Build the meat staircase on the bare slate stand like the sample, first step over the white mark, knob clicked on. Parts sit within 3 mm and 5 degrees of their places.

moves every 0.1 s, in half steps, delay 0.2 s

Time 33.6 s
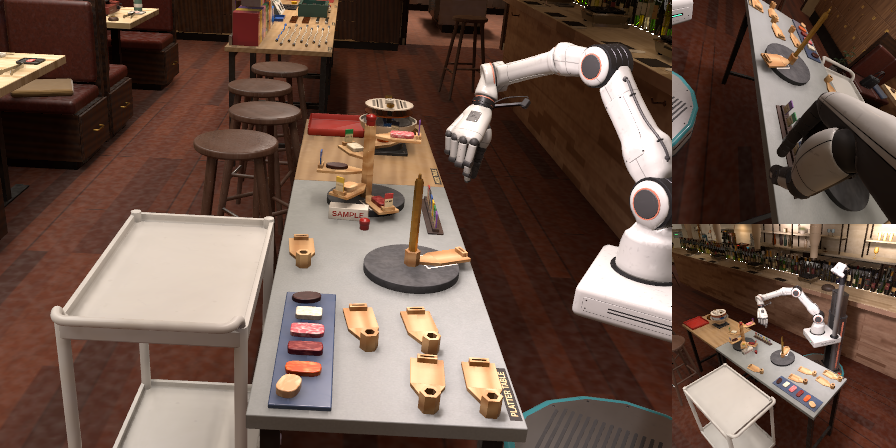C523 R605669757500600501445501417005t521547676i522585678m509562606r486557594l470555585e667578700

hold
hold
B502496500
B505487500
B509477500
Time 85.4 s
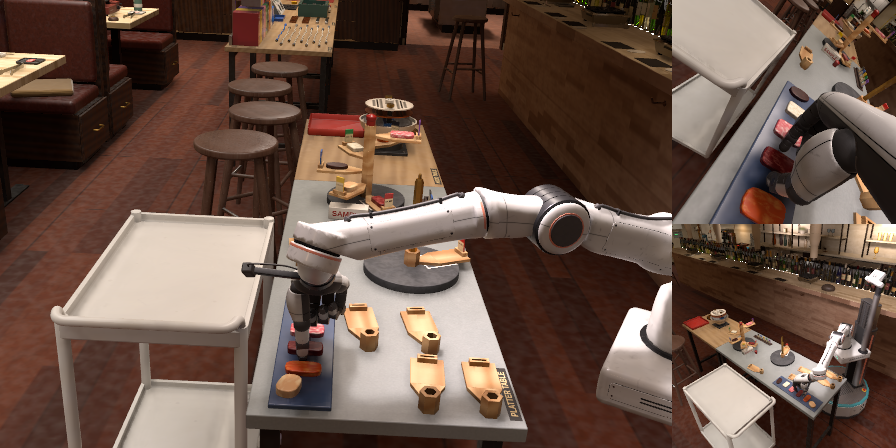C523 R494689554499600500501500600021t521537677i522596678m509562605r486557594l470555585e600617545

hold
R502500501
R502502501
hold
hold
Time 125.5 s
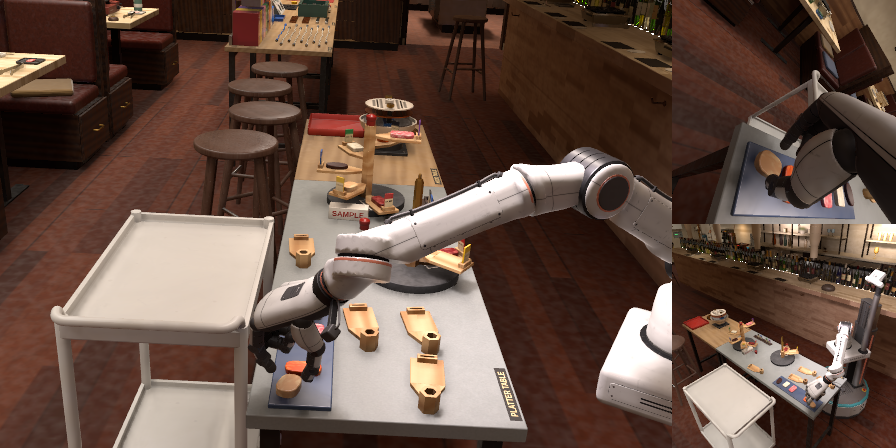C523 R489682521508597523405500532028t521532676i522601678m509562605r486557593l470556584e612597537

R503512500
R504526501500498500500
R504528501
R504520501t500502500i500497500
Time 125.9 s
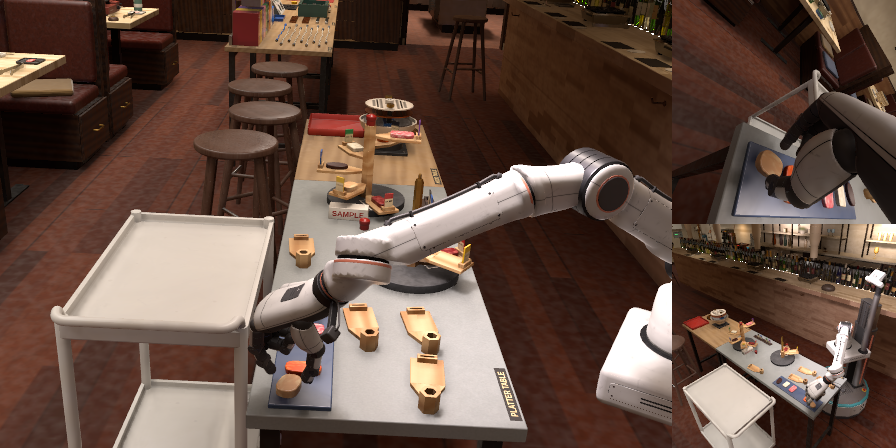C523 R489684521508597523405500532028t521532676i522601678m509562605r486557593l470556584e612597537

R503512500t500505500i500495500
R502506501
Rt500504500i500495500
Rt500503500i500495500
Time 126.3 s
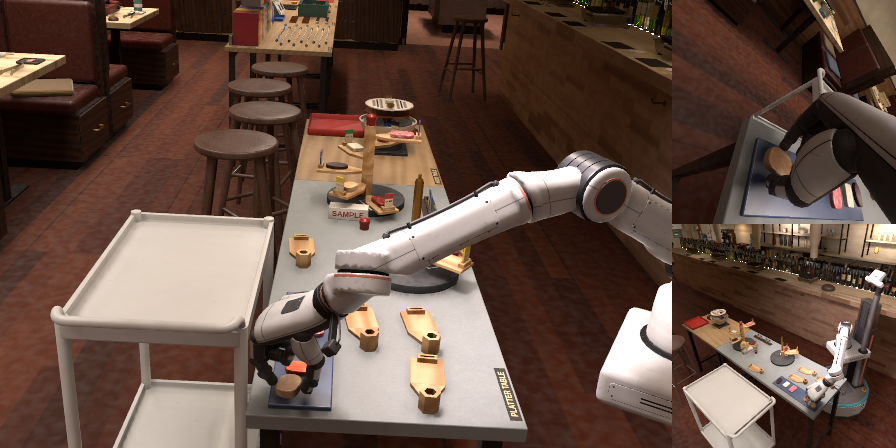C523 R489689521508597523405500531023t521535676i522597678m509562605r486557593l470556584e611599537

Rt500499500i500499500
R503498500t500504499i500496498m500500498r500501498l501500498
Rt500505499i500495498m500499495r500500496l501501496
Rt500507499i500494499r500500496
Rt501506499m500500495r500500496l501501496
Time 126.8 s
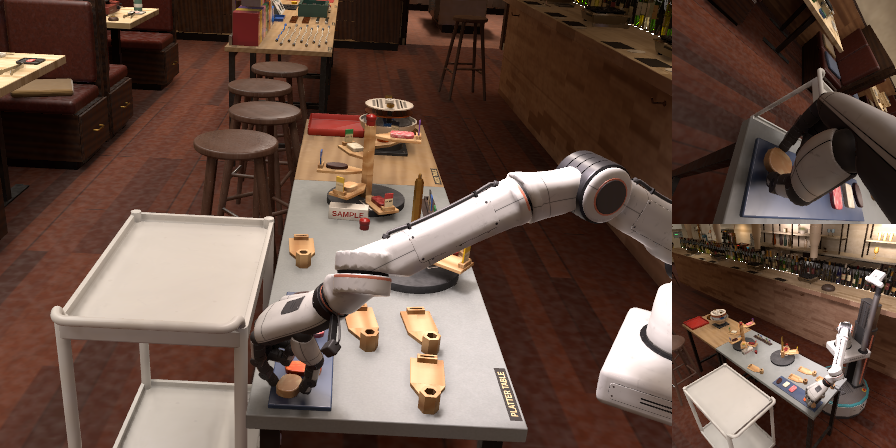C523 R489689521508597523405500531021t521536676i522595678m509562605r486557593l470556584e611599537

Rm500500495r500500496l500501497
Rr500500496l500501497
Rm500500496r500501496l500501497
Rm500500496r500501496l500501497
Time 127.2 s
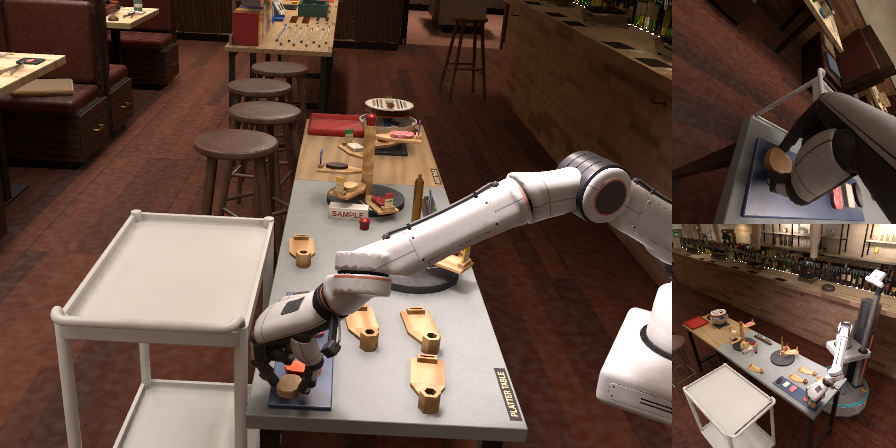C523 R489689521508597523405500531019t521538676i521594678m509562598r486557588l470557579e611599537

hold
Rm500501497r499502498l500500498
R504498501
hold
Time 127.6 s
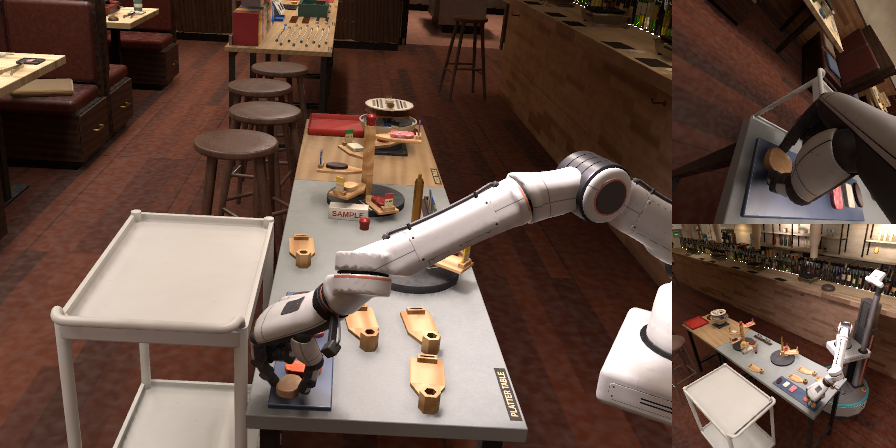C523 R489689521508597523405500531019t521538676i521594678m509562593r486558583l469558575e611599537

hold
hold
R505478506500498500500
R511458515500494500500
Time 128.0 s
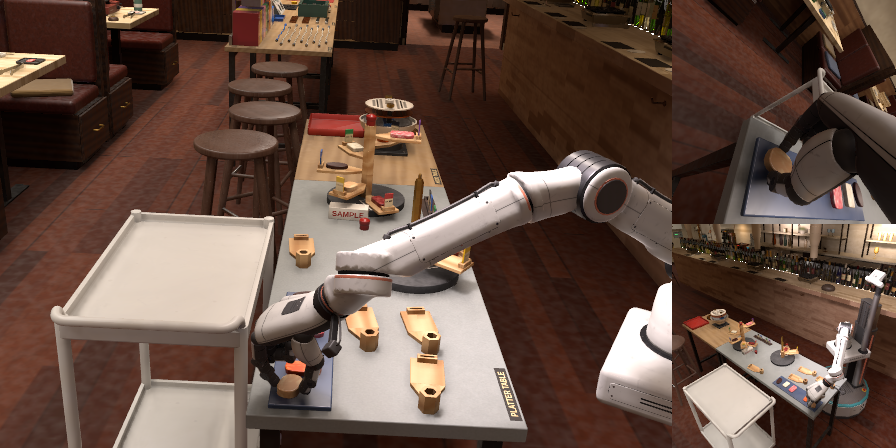C523 R490689521508597523405500531019t521538676i521594678m509563591r486559582l469558574e611599537

R527444538500484500500
R542448561500472500500
R554454579499466502500
R560462588497466500500
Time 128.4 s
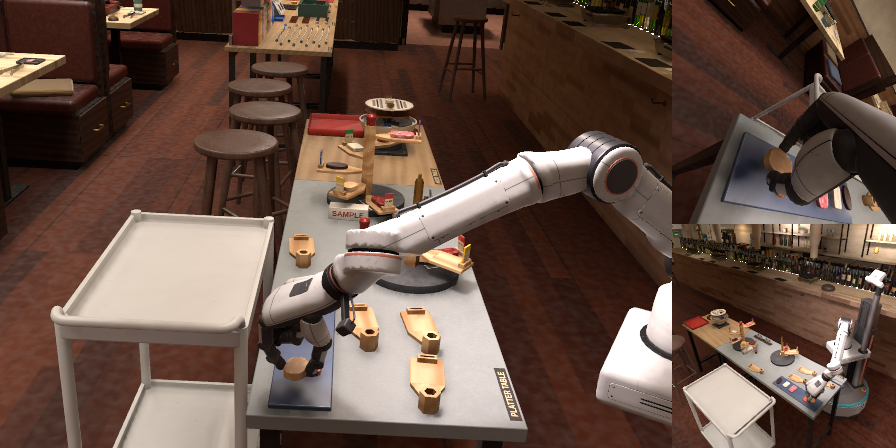C523 R493681527506597525403500522019t521538676i521594678m509563591r486559582l469558574e615591540

R562470592498468499500
R562474592498470499500
R562478590498472499500
R559480587500474500500
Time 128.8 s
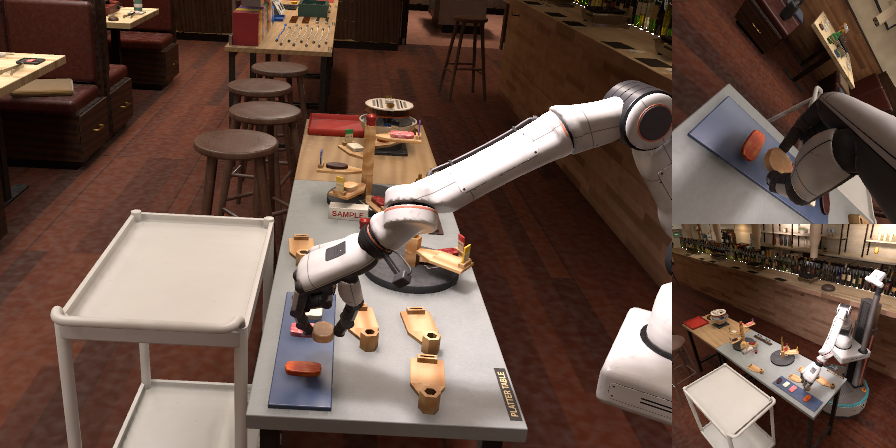C523 R505674545499597525400499497019t521538676i521594678m509563591r486559582l469558574e631572553

R555482582501478498500
R550486574500482497500
R548488568500484497500
R544490563500486497500
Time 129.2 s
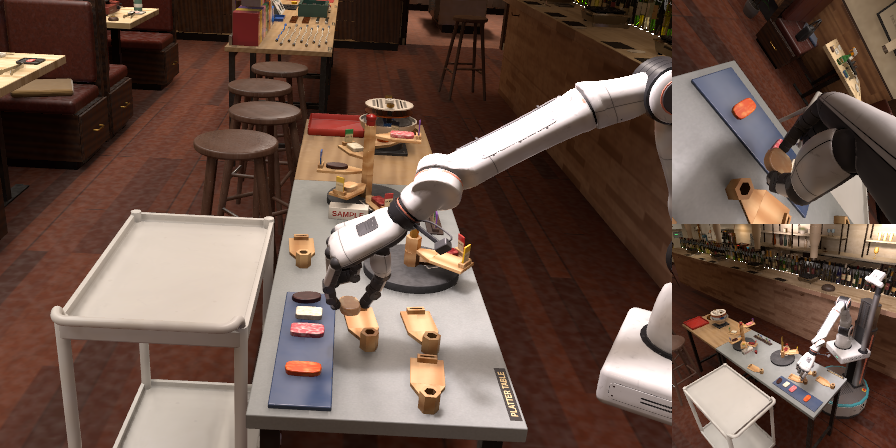C523 R517670564493597524403499478019t521538676i521594678m509563591r486559582l469558574e645563563

R544490563500486497500
R546492564498486499500t499505499r500501499
R549492566498484499500
R556494571501484498500
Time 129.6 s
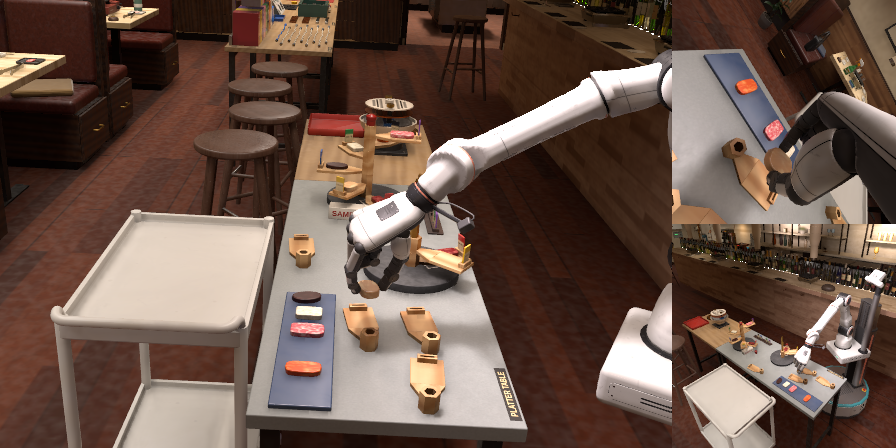C523 R528668579491597523406499465019t521538676i521594678m509563591r486560582l469558574e655559568

R559496576501482498500
R565496582500480497500
R567496586500480497500
R570500585500478497500
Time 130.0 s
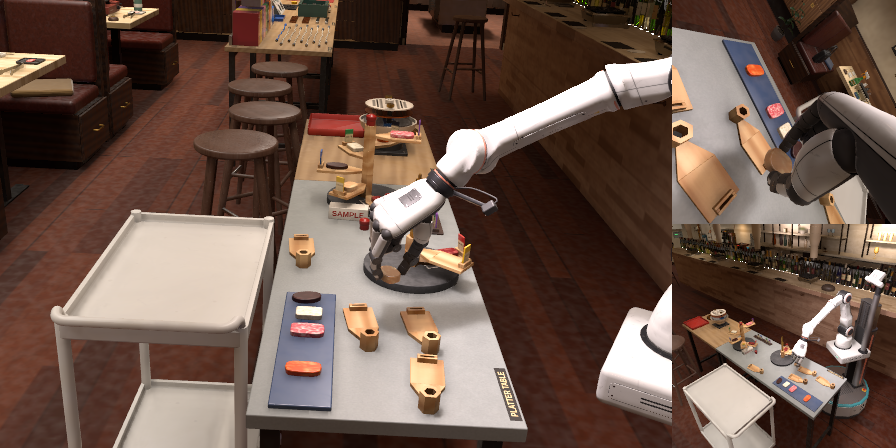C523 R539667593488597522411499454019t520538676i521594678m509563591r486560581l469558574e660557571

R572502585500476497500
R572504585500476497500
R574506586500474497500
R575508584501472496500
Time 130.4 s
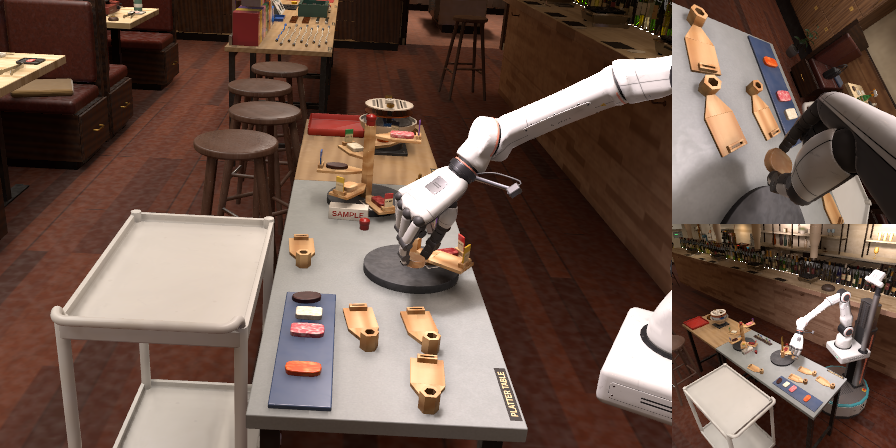C523 R553667612484597519420499440019t520538676i521594678m509563591r486560581l469558574e665557575

R570512578501474496500
R561512570501476496500
R548514550501480496500
R531512532501486496500
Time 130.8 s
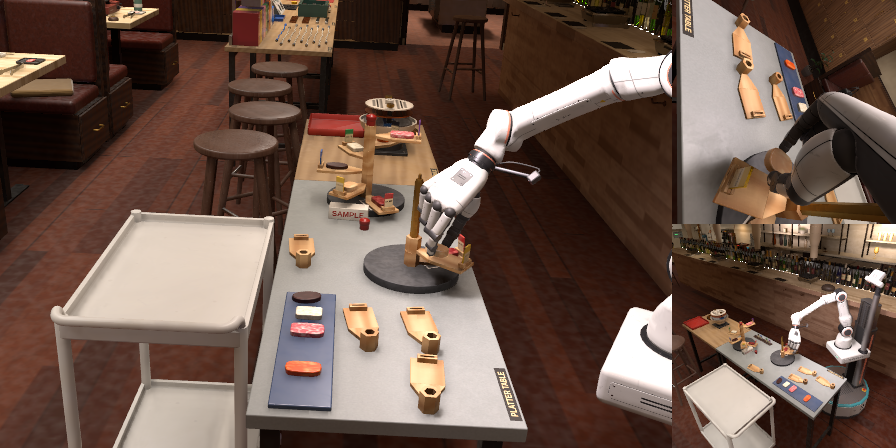C523 R568669629480597516434498425019t520538676i521594678m509563591r486560581l469558574e664558582

R514508515
R507502505501498496500
R503500500
hold
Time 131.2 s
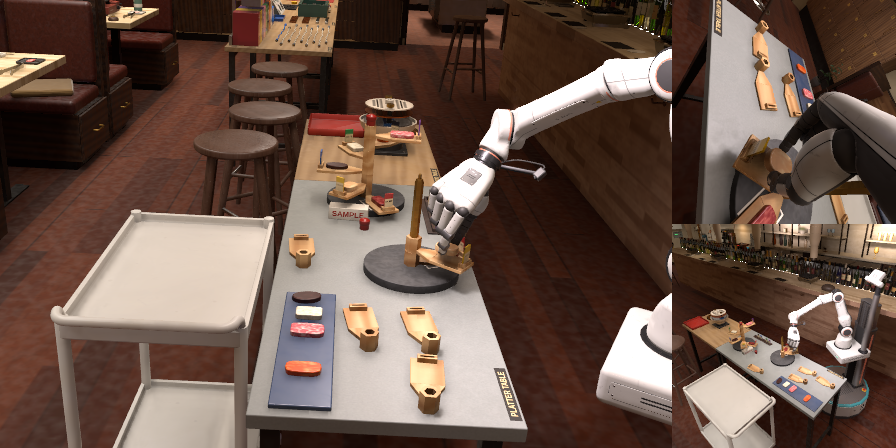C523 R574671635480597514441499420019t520538676i521594678m509563591r486560581l469558574e663560588

hold
hold
R501498498
R500500497
hold
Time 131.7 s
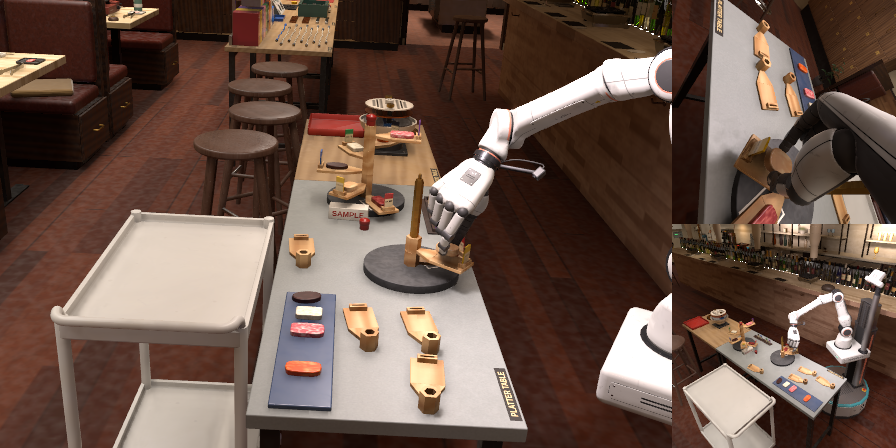C523 R574671635481597514441500420019t520538676i521594678m509563591r486560581l469558574e662560588

hold
hold
R503506502503500502500
R505514503504500505500
R504518501
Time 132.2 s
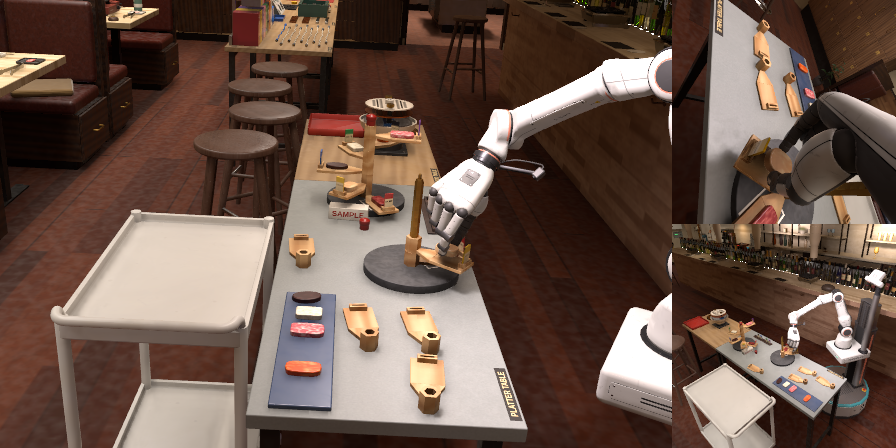C523 R574672635480597515441500420019t520538676i521594678m509563591r486560581l469558574e662560588

R503516500t501504499i501496499
R501510498t500501500i500499500
Rt500499500i500501500
Rt500499500i500501500
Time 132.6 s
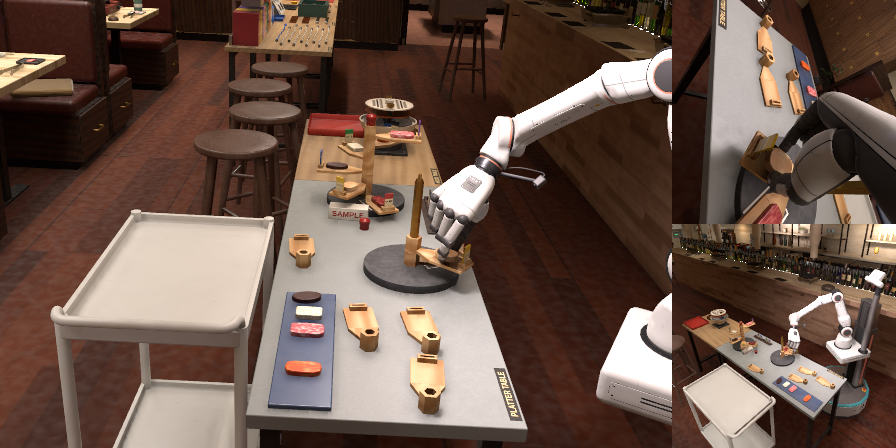C523 R574675636479596516441500420019t521538676i522594678m509563591r486560581l469558574e662560588

Rt500498500i500502500
R502500501t500498500i500502500
Rt500496500i500504500
Rt500497500i500504500m500499504r500499502l500499502
Rt501498500m500499508r500498506l501498505
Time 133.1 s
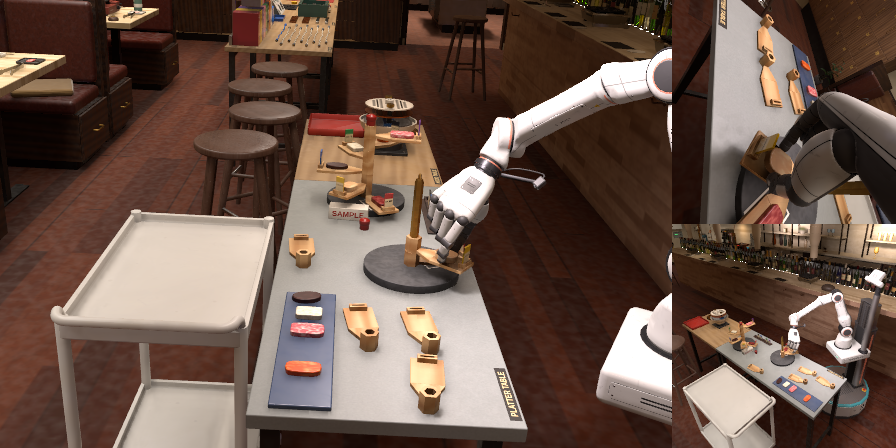C523 R574676636479596516441500420023t520535676i521597678m509563591r486560581l469558574e662560589

R501496498m500499510r500499505
R501480498m500500509
R501464496t500501500i500499500r500500503l500500502
R491460481498500496500l500500502
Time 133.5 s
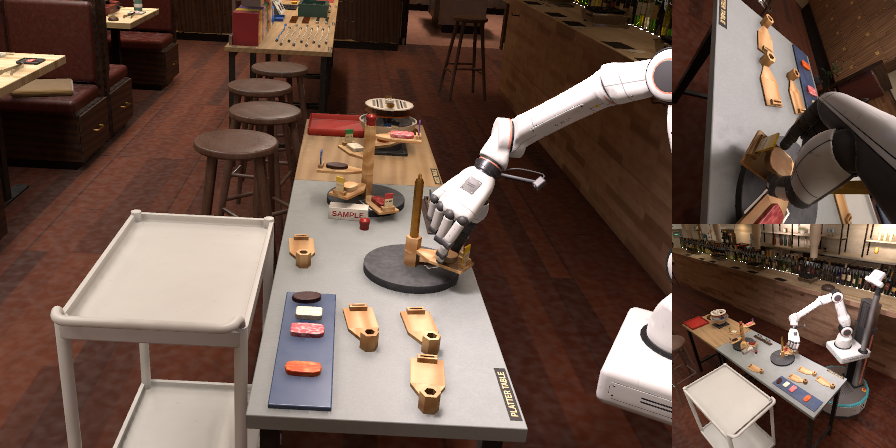C523 R574675636479596516441500420027t521533676i521601678m509561600r486559587l469556579e662560588

R478468462494504491500m499500502r500500503l500500502
R464476436489508485500r500500503l501500502
R459480415484508481500r500500503l501500502
R460490404480510479500l501500502
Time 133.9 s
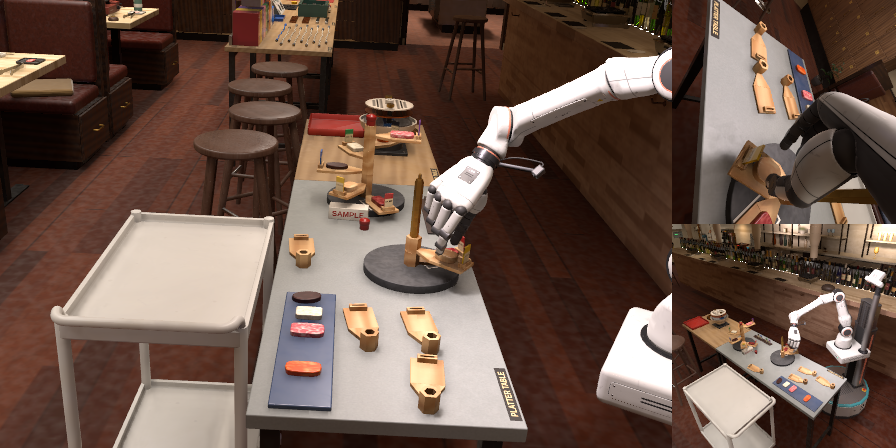C523 R572669631482597514439500420026t521533676i521600678m509561604r486558589l469556581e663559585

R467502401479512478500r500499502l500500502
R474514401479512478500m500501500
R480522403478510480500l500500501
R484528401477512481500
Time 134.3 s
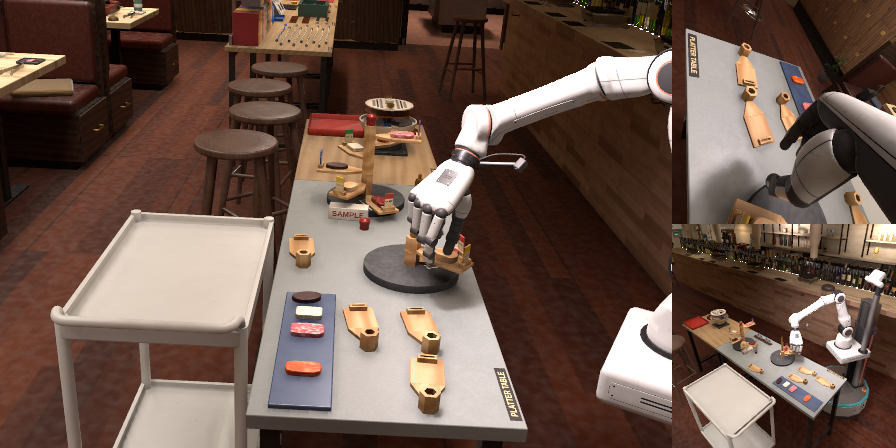C523 R563667608501600500433501426026t521533676i522600678m509561605r486558593l469556584e657560582

R486530402477512481500r500500501
R489530404477512481500
R489528404474512482500
R488524413477512484500
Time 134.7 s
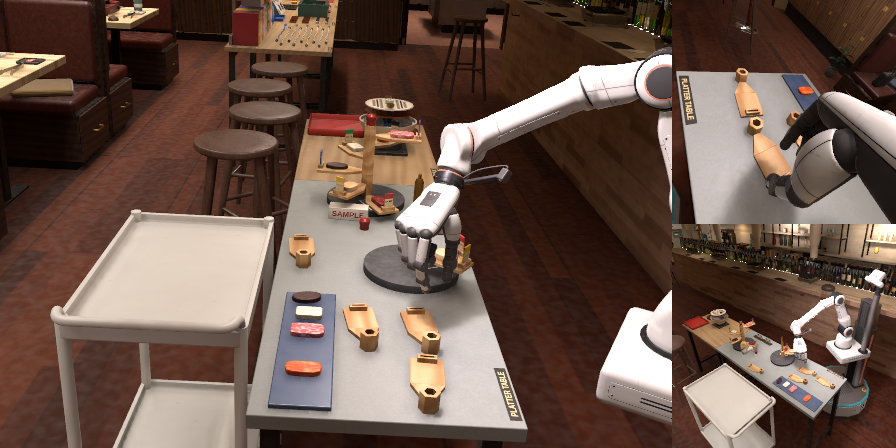C523 R560673586517597483427501432026t521533676i522601678m509562605r486557594l469556584e649563581

R486522419479512485500
R490516442482508490500
R492512465488506496500
R498506486
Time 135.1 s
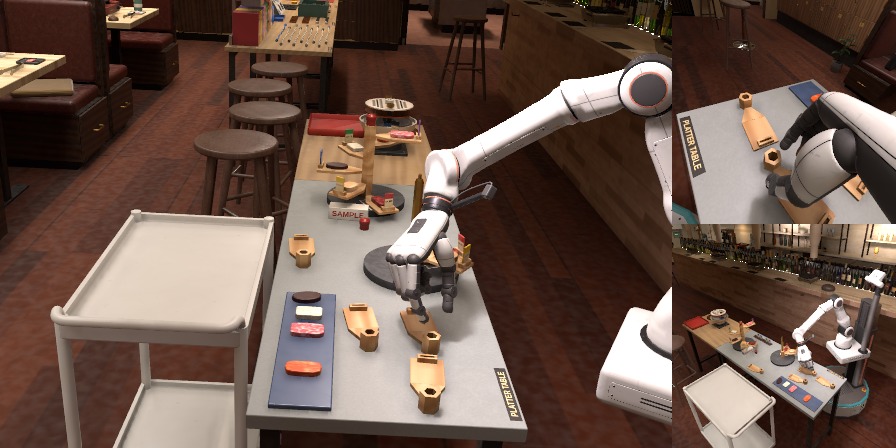C523 R558678568527591468422502437026t521533676i522601678m509562605r486557594l469556584e644565581

R502502497497502500500
hold
hold
hold
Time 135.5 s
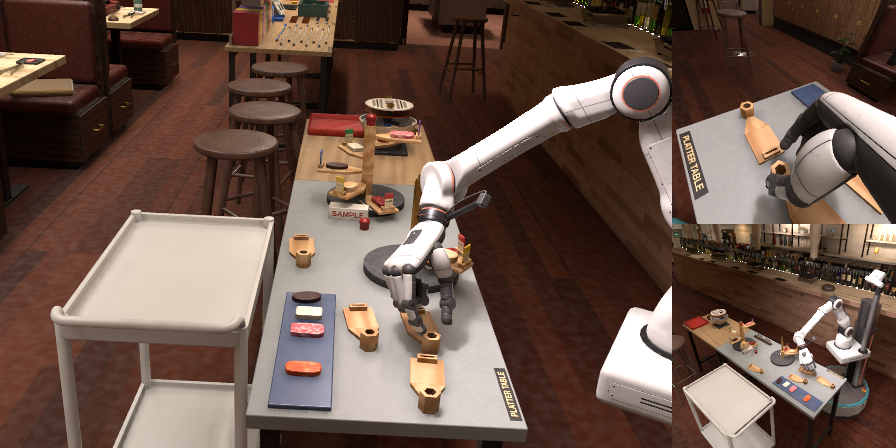C523 R557680563529588463421500439026t521533676i522601678m509562605r486557594l469556584e641566581

hold
R503516500
R503534502
R503538502
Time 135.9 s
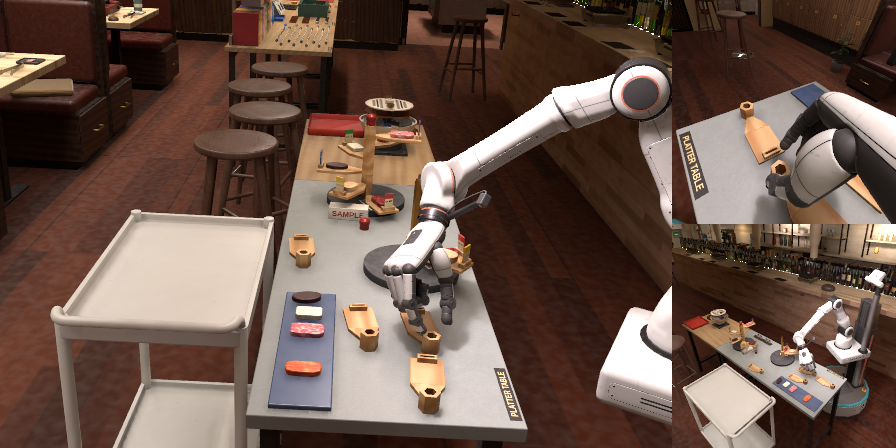C523 R557680563528588463420500440026t521533676i522601678m509562605r486557594l469556584e641566581

R503528502500500503500t501502501i500496500
R503520500t501504501i500494500
R503514500t500505500i500494500
Rt500506500i500494500
